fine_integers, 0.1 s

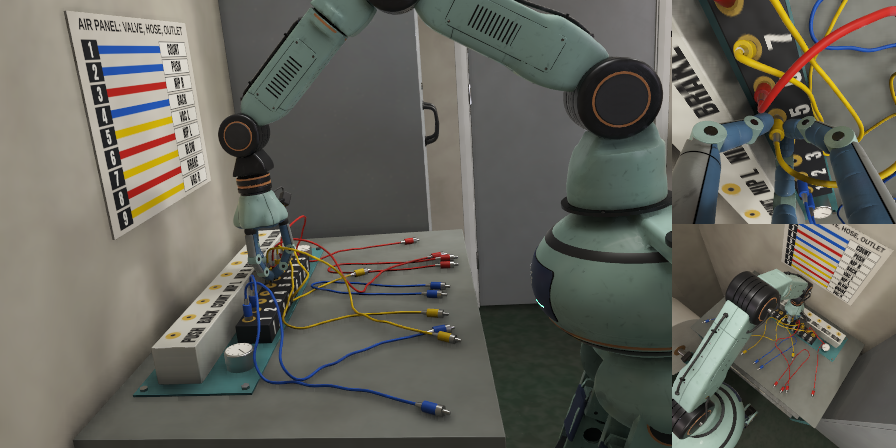R 569 8 914, -5 2 -100, -68 73 5, 6, tips 0 -20 146, 6 3 144, -5 4 144. Base. Camera 253 1000 1271, 18 -95 -26, -98 -16 -11
56875,824,91353,11422,-28851,-576,609,0,-1987,14578,605,322,14396,-512,386,14438,0,0,0

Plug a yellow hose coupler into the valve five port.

56874,824,90603,11415,-28845,-580,717,0,163,13428,-1645,-928,12546,1838,-1064,12438,1,-1,0
